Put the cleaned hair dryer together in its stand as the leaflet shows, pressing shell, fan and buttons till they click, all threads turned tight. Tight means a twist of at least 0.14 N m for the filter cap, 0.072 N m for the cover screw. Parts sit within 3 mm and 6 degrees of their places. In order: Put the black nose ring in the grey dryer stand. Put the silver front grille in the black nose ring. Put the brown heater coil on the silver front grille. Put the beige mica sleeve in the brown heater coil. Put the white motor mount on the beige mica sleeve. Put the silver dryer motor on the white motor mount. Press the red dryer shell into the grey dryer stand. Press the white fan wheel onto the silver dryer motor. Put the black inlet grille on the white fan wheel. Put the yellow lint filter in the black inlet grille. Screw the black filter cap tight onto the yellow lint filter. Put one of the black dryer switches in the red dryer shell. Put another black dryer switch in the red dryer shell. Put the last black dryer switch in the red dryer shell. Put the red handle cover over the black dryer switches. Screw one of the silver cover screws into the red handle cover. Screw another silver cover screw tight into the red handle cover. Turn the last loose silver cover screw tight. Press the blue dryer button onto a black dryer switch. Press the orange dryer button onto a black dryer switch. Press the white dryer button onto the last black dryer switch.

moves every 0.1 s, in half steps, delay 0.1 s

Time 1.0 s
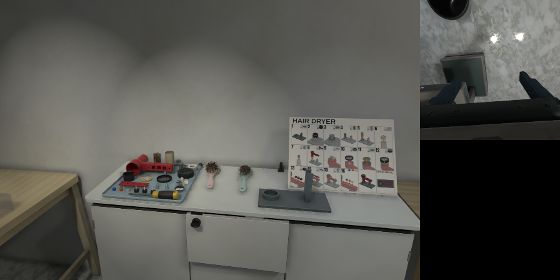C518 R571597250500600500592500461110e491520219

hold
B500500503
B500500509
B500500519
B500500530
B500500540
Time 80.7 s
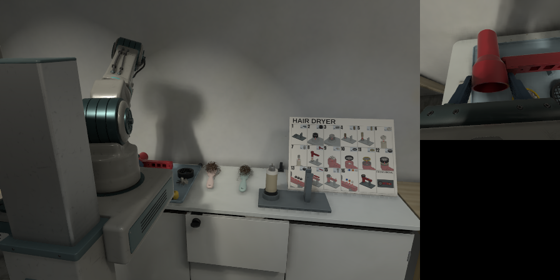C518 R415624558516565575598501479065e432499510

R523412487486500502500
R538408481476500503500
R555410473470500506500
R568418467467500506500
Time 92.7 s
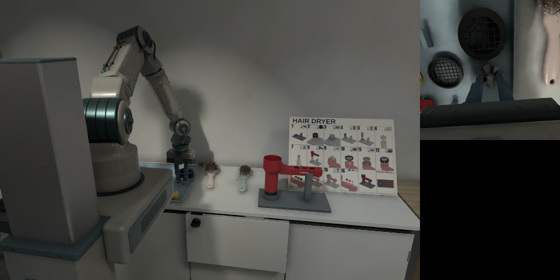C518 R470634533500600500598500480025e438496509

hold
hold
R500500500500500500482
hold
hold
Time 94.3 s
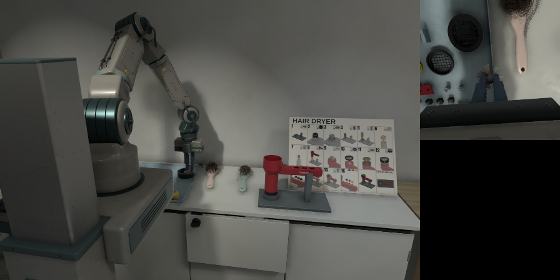C518 R484616527499600500598501479011e443483500

R594440460e540470469
R596442462e541476471
R598446459e543482472
R598446459e543484474
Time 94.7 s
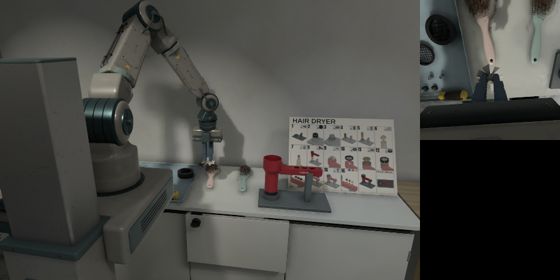C518 R503604519499600500598501480011e452478494

R599448457e545488476
R599450457
R601454457
R603458457500500498500
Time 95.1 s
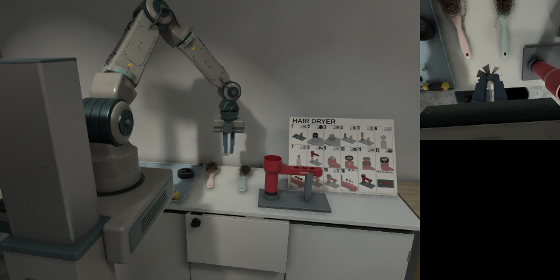C518 R523593510499600500598501480011e462476489

R603464457
R603470457e557516485
R596480460e557522489
R586490463e555526491
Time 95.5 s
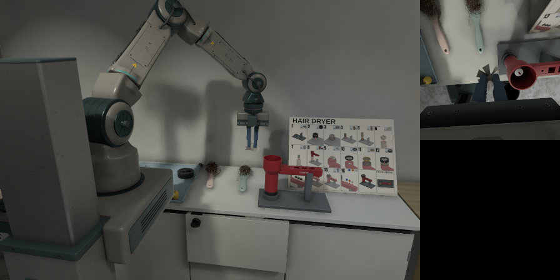C518 R544586501500600500598500479011e473479486

R565504472
R544512480
R521510493
R506504499
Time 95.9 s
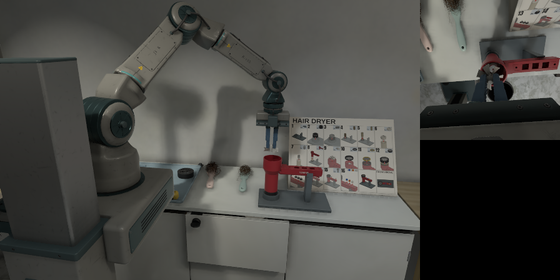C518 R556587496500600499598500479011e481483485

hold
hold
hold
R499512492
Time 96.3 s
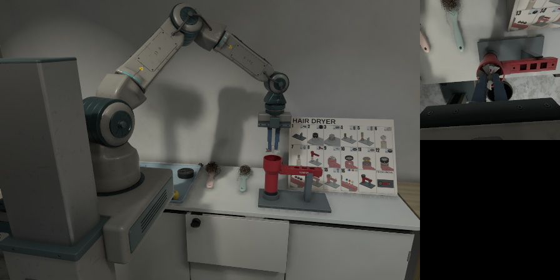C518 R556587496500600500598500479011e481483485

R498526486
R498534488
R501534496
R500532498
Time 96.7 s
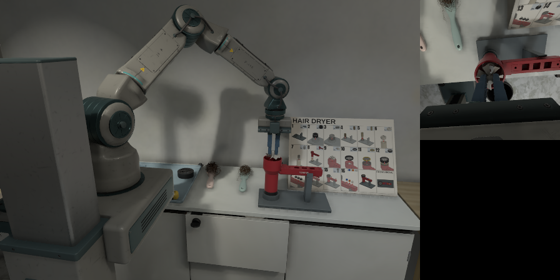C518 R556593494500600500598500479011e483485485

R500528498
R500520500
R500512500
R500508500
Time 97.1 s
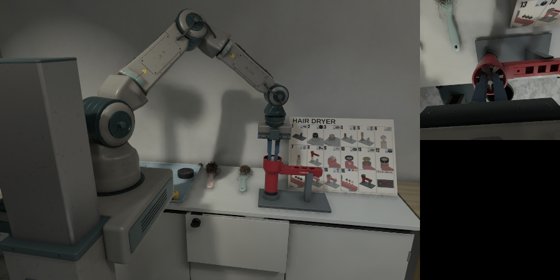C518 R556598494500600500598500480011e484487486

hold
R500502500
hold
hold
R500508500
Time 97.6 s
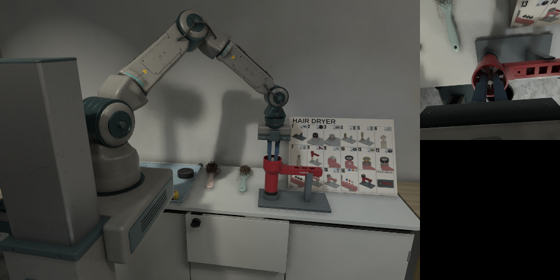C518 R556598494500600500598500479011e485488486

R500518500
R500524500
R498522500
R498524500
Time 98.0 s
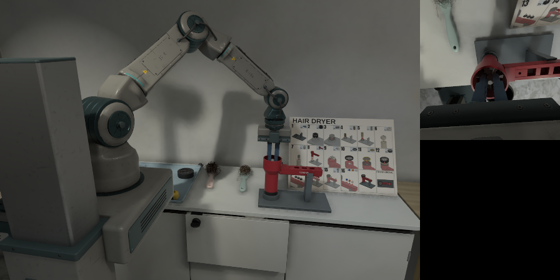C518 R556600494500600500598500480011e486489486

hold
R498510500
R498500500
R500498500
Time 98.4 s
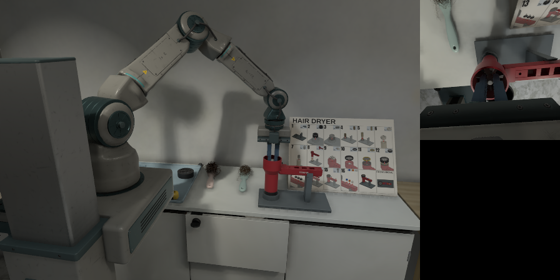C518 R556600494500600500598500479011e485488486

hold
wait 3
R498498502
hold
hold
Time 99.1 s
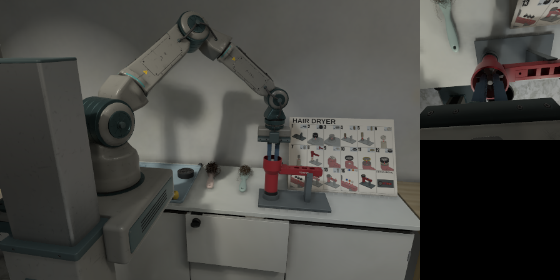C518 R556600495500600500598500479011e485488486

R500498500
hold
hold
R500500500500500500510
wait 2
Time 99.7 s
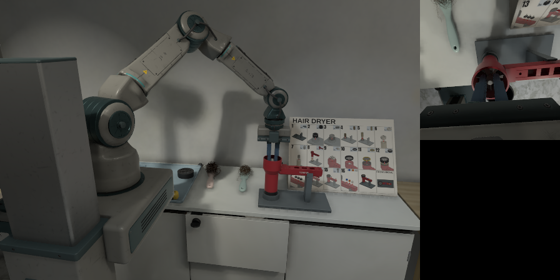C518 R556600495500600500598500479021e485488486

R500500498
R500498498
R500484500e492496501
R498468500e486486500
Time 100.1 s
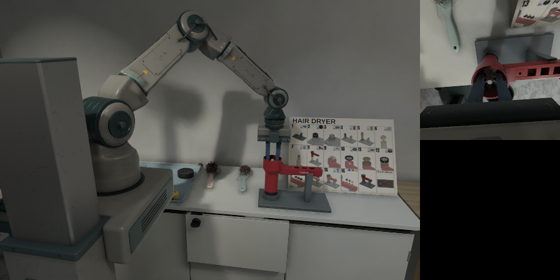C518 R556599494500600500598500479021e485488486

R491446505e475472495
R477436509e463460493
R446444523e443456499
R416466537
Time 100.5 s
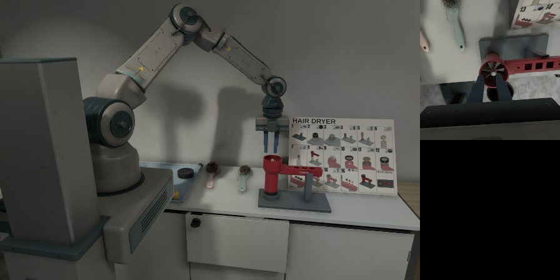C518 R551588496500600500598500479021e477481485

R395494548
R391514548500500500540
R393530546500500502540
R397536545500500502540e440494522
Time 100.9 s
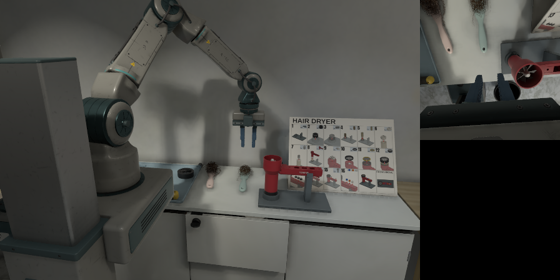C518 R530589506500600500598500479058e463475487

R397540545500500500520
R397542545
R397544543
R401548543
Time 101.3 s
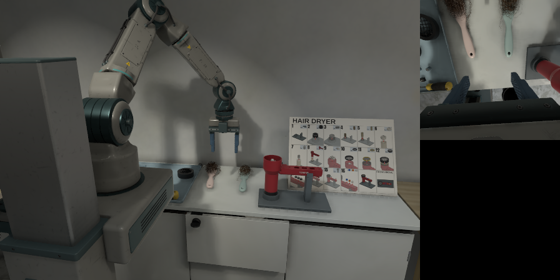C518 R509597515501600500598499479078e452475491

R401550545
R401550543e449522529
R401550543e447526531
R401552543e447528529
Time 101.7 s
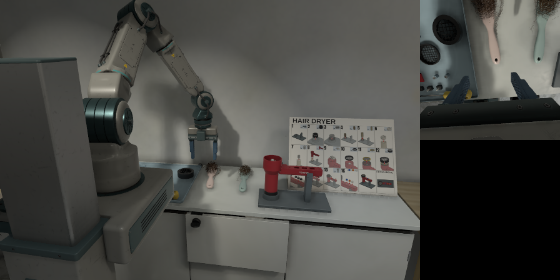C518 R489608524500600500598500479078e442479497

R403552543e449532529
R403554543
R401552543
R403552543500500502500
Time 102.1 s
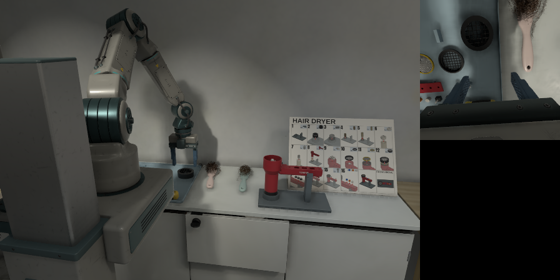C518 R469619533501600500598499479078e431486502

R412548539
R424542534
R441530526
R458520517
